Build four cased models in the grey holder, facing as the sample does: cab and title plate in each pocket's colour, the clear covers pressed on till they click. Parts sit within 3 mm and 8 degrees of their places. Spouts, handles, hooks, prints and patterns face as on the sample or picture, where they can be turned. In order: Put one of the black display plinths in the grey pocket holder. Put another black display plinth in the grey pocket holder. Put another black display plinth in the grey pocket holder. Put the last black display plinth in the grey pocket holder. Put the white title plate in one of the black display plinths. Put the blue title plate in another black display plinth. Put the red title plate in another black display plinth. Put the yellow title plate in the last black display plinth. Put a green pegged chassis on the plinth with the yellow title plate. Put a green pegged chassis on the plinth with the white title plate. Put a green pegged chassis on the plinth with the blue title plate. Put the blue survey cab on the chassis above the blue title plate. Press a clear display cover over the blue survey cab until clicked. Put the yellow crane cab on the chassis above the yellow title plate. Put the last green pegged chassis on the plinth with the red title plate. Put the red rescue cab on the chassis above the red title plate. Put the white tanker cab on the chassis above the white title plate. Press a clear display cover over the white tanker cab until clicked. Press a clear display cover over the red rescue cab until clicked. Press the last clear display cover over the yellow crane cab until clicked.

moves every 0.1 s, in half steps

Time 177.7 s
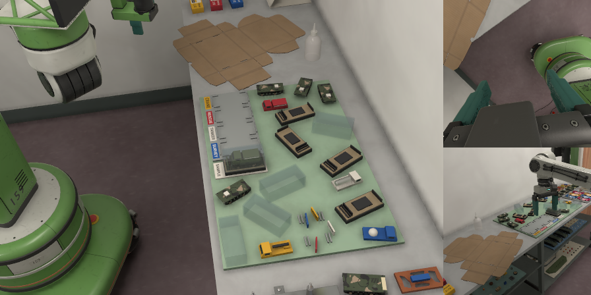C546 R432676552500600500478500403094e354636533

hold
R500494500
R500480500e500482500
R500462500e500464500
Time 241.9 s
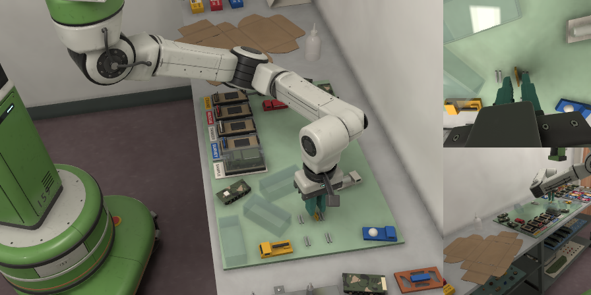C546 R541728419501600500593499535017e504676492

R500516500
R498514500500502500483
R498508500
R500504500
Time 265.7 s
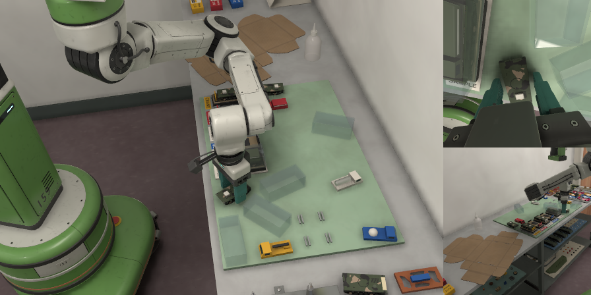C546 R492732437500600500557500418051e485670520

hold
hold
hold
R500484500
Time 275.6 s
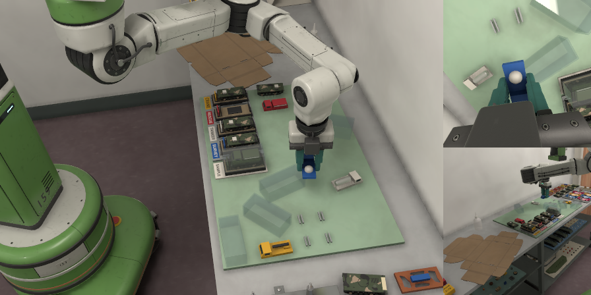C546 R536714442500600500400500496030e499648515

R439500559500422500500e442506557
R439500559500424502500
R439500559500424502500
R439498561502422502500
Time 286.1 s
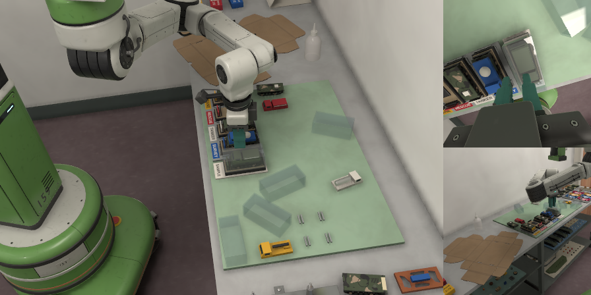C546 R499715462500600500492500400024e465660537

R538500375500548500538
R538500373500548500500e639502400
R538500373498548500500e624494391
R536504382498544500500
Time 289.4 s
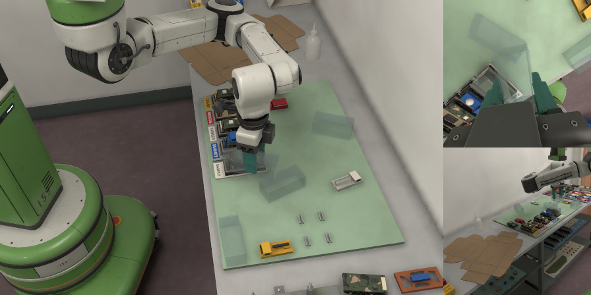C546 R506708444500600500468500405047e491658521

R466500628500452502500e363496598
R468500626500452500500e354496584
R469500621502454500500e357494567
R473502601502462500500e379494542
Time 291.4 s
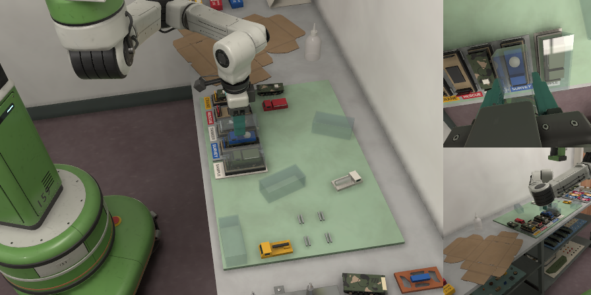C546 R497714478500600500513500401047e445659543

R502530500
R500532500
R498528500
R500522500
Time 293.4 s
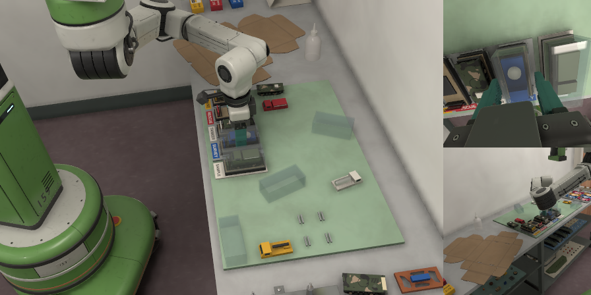C546 R497724478500600500513500401056e444665541

R500466500
R502454498
R501452492
R504468474
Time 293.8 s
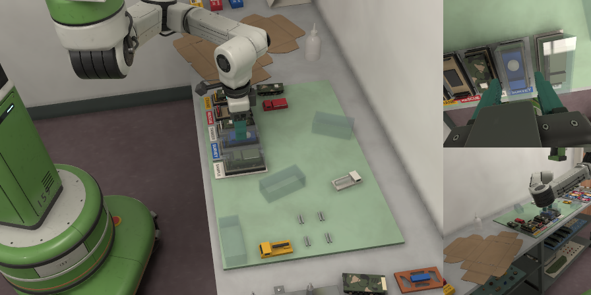C546 R497715477500600500513500401056e446661542

R510486453500498500489
R519498424e590512471
R523500402e617512455
R525500389500498500500e638490443
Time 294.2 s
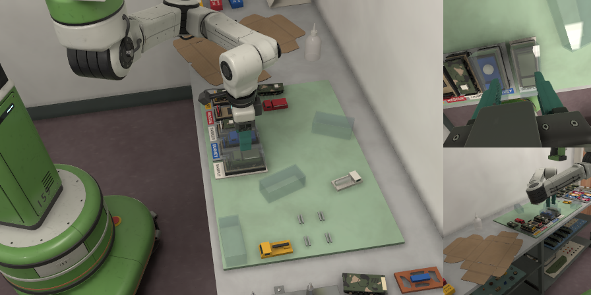C546 R501713462500600500514500401056e465662536

R526500383e636492428
R529500381e625506412
R529500381500498500500
R527498381
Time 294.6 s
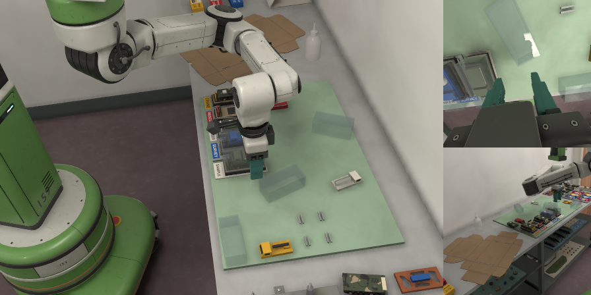C546 R507713437499600501515501401045e492663517

R527500381498498500500
R529504381
R526514383498498498500e562506389
R524538395e544512400
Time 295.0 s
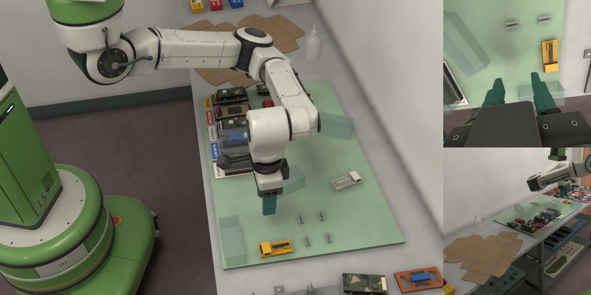C546 R512715411499600501517501401045e509666493

R522560410e524526417
R517560438e510526443
R511544461
R507522485
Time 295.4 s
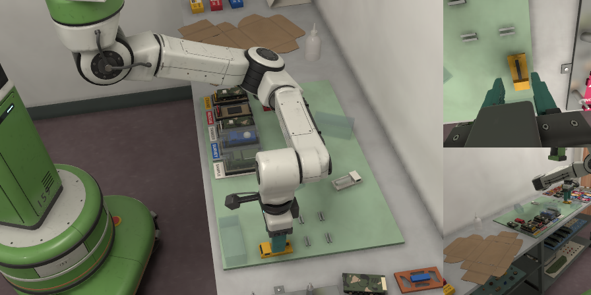C546 R516726396500600501517501401045e512670479

R501508496500498500500
hold
hold
hold
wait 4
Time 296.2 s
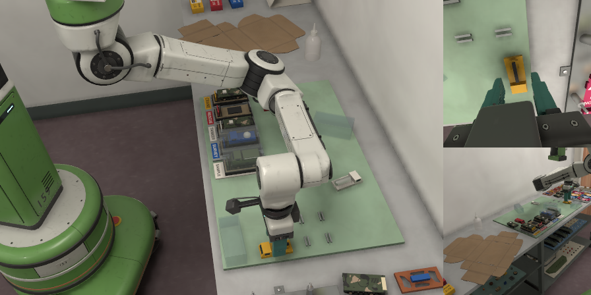C546 R516727396500600501518501402045e512671478

R500512502498500500500
R500524502
R500528502
R500526500500502500477
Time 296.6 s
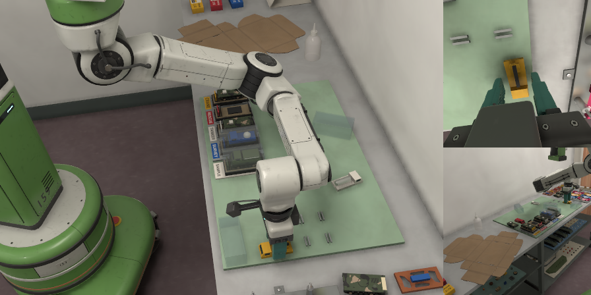C546 R516731396500600500518500402045e511673479

R500518500
hold
hold
hold
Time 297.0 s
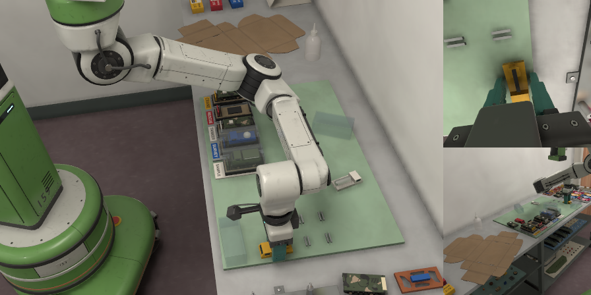C546 R516733396500600500517500401036e510674479

hold
hold
hold
hold
R498480514
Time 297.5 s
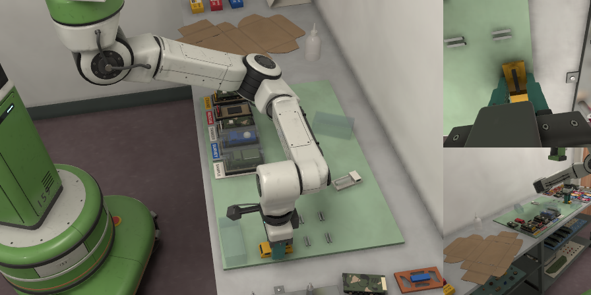C546 R516733397500600500517500401030e510674479

R494458534
R489432565e493466564
R482418590e483456588
R479426612e463460607
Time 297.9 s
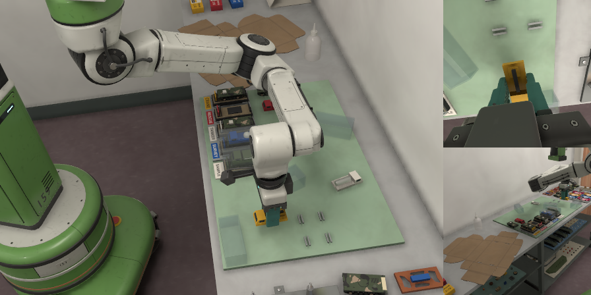C546 R513718412501600499517499401030e508668492

R477448624e443470616
R476474630e424476621
R473492631502502500500
R473498631
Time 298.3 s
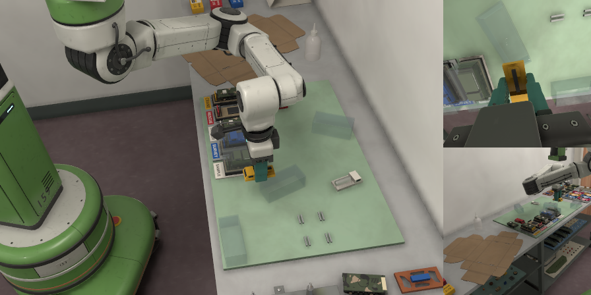C546 R508713440501600500516499401030e493663517

R476500630
R476500630
R476500630e364468580
R474500627500502502500
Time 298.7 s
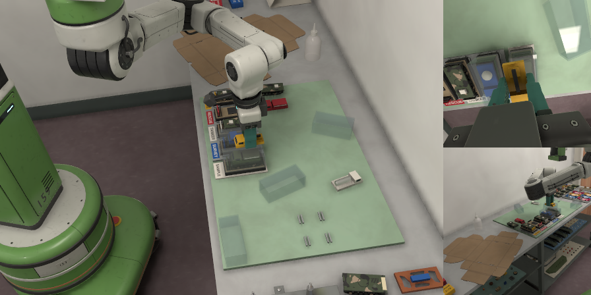C546 R503713468500600500516500401030e465658537

R476498628
R476500630
R476500630e374466523
R476500628
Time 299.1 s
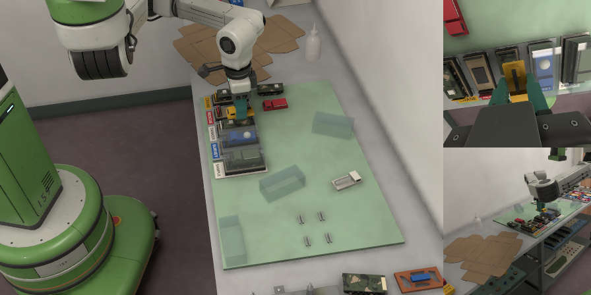C546 R498714496500600499515499401030e435652546

R476498628502502498500
R478498626
R477500620
R481514600e448488493
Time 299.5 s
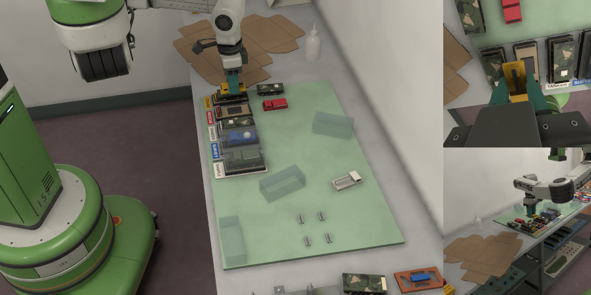C546 R493714522501600500515500401030e415647545

R485526577
R493536543
R497540518
R499526504500502500500
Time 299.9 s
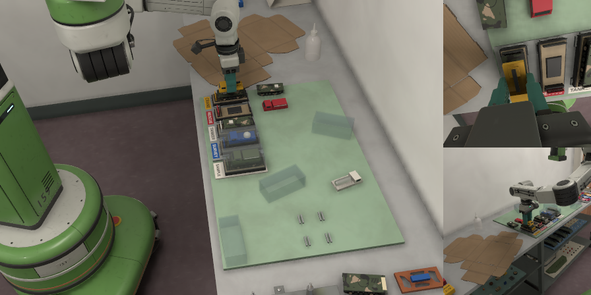C546 R491722530501600500514500401030e411649544

R500508500
hold
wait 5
R500502500500498500500
R500506500
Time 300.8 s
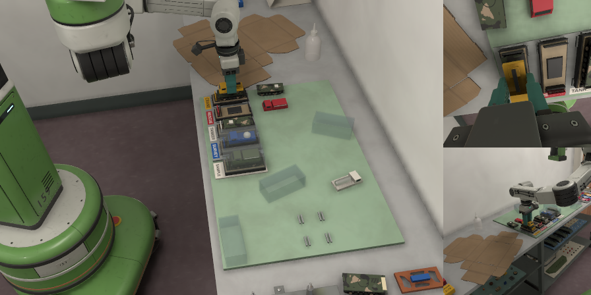C546 R492722530500600500514500401030e411650544

R500510500
R500510500
R500510498
R500512498
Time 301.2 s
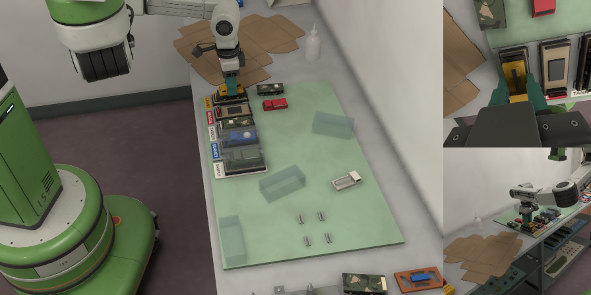C546 R492724530500600500514500401030e411651544

R500510500
R500506500500500500500
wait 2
R500504500
R500500500500500500510
R500500500500500500509
hold
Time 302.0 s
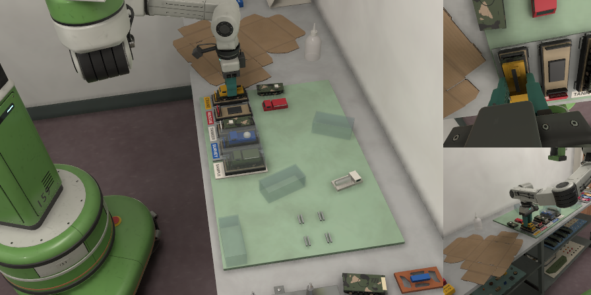C546 R492724530500600500514500401033e411652544

hold
R500496500
R500482500
R500468498
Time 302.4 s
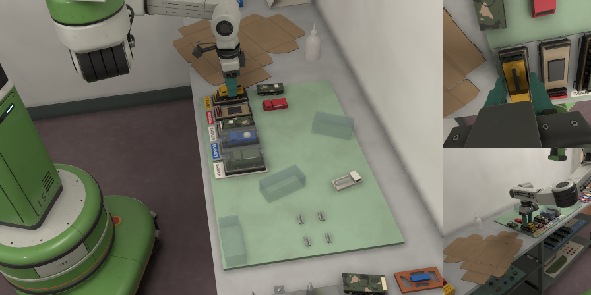C546 R492723530500600500514500401039e411651544

R500464500
R506468501
R523478506500502500500
R546492514500504500512e547490510
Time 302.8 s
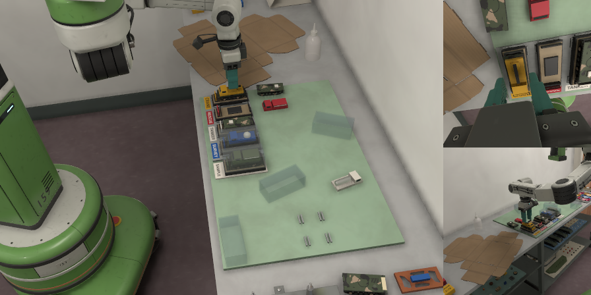C546 R494717531500600500514500401039e413648545

R573500523500506500500e575494511
R593504528500508500500e594502508
R597520527500508500500e593514502
R585538525500508500500e584522496
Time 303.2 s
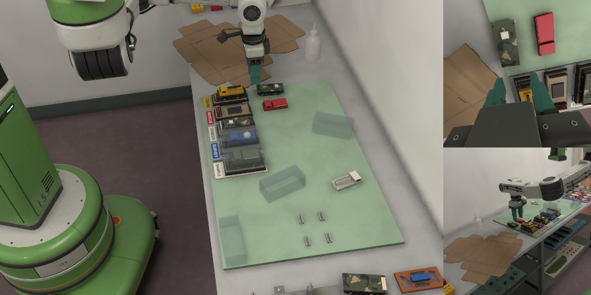C546 R512718536500600500509500400046e431648546

R562544519
R539540511500504498500
R517522505
hold
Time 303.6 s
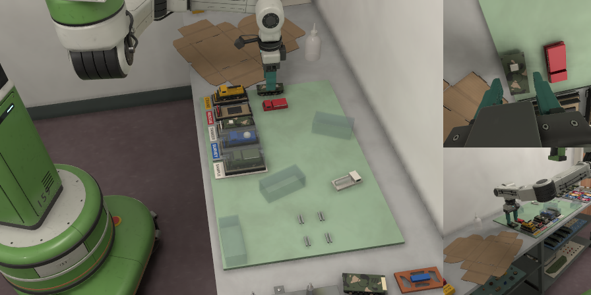C546 R521726539500600500505500400051e440653545

hold
hold
R500512500
R500524500
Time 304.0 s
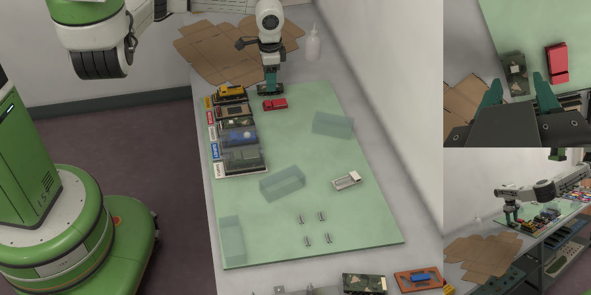C546 R521728539500600500505500400051e440653545

R500528500500498500500
R500524500500498500477
R500516500
R500506500
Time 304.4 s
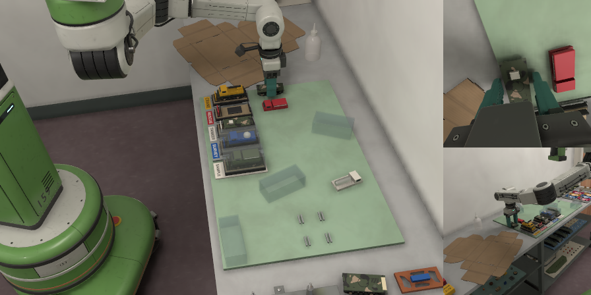C546 R522732539500600500506500400045e441656544

hold
R500500500
hold
hold
R496480497500510500500
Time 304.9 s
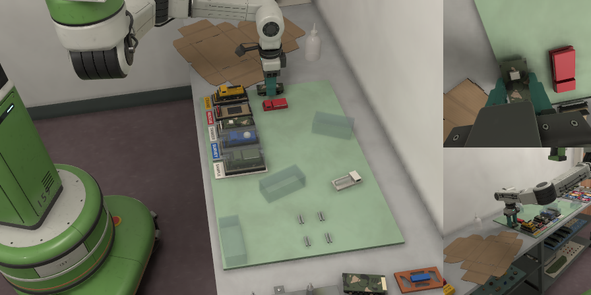C546 R522732539500600500506500400037e441656544

R493458493500520500500
R488434490502538500500e484454511
R483422483500556500500e484446511
R479438480500568500500e480456509
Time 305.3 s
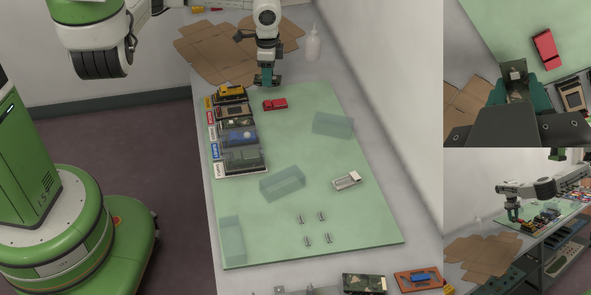C546 R519720537500600501479501402037e438648546

R475466478500574500500e481474505
R476486476500578500500e481484503
R476496476500578500500e479488503
R475500478500578502500e479492503
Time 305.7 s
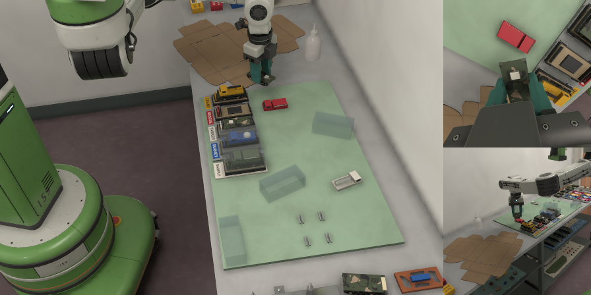C546 R514715532501600501429501429037e433644547

R475500478500578502500e484494501
R475500478498578500500e482490501
R475500478498578500500
R476498476500578500500
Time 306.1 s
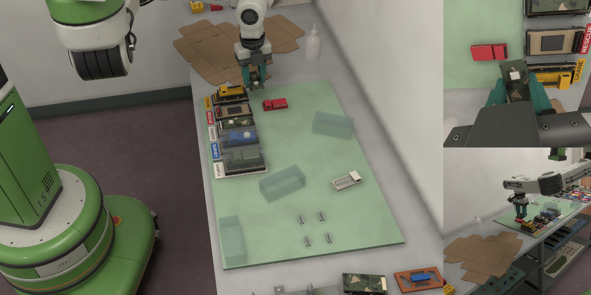C546 R509715527500600500402500480037e430642547

R476498476500578500500
R473500477500578500500e484484501
R473500477500578500500
R475498478500578500500
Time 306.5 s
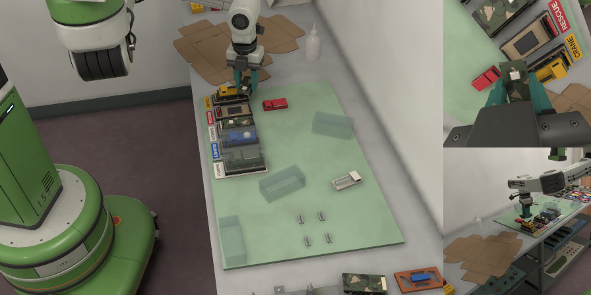C546 R503715522500600500408500538037e426639547

R475500478500578500500
R475500478500578500500
R476500476500578500500e490482500
R477498478498576500500
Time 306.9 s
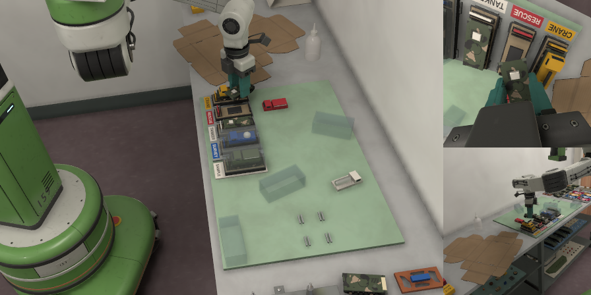C546 R498715517500600500444500583037e423637547

R479500480498570502500
R483514483500554500500
R488526488500538500500
R493536493500520500500
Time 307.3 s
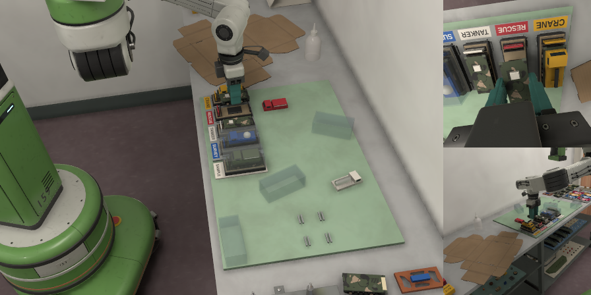C546 R494718513500600499483501598037e422637547

R498538498
R500524500500502500500
R500508500
hold
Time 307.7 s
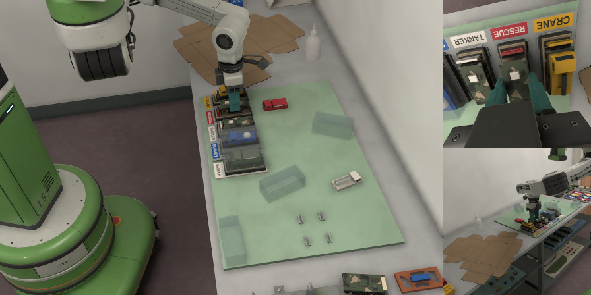C546 R494724513500600499486501599037e423640547

hold
R500504502
R500510502502498500500
R500514500
R500514500
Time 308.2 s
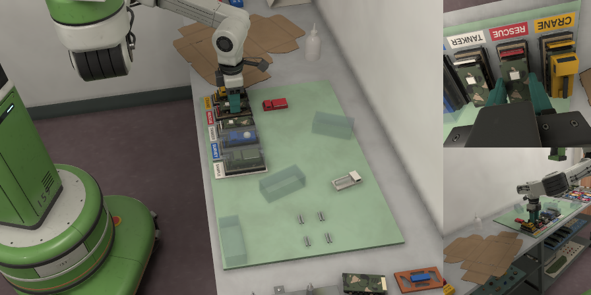C546 R494726513500600500485500599037e423641547

R500512500
R500508500
hold
R500502500
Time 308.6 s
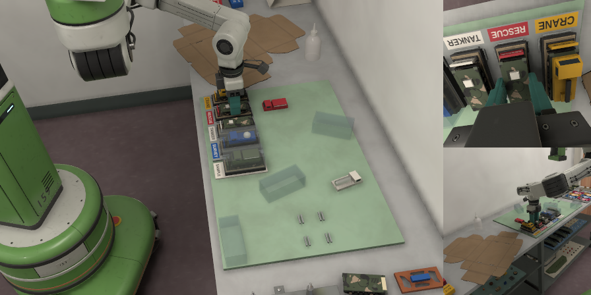C546 R494727513500600500485500599037e423642547

hold
hold
R500500500
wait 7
R500500500500500500510
R500500500500500500508
hold
hold
hold
hold
